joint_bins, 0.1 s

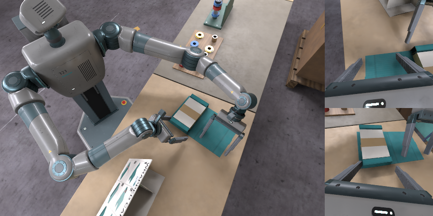R joints 78 7 -78 90 -103 61 -5, 606 233 906, 11 64 -76, 99 -9 7, 128. L joints 78 40 -64 51 -71 85 -68, 782 317 906, 11 -64 -76, -97 -22 5, 128. Torso joints 614. Base. Camera 887 -32 1855, -39 26 -88, 62 78 -4

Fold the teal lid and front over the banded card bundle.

127 128 128 127 127 127 127 255 126 131 128 135 128 126 131 255 128 128 128 128
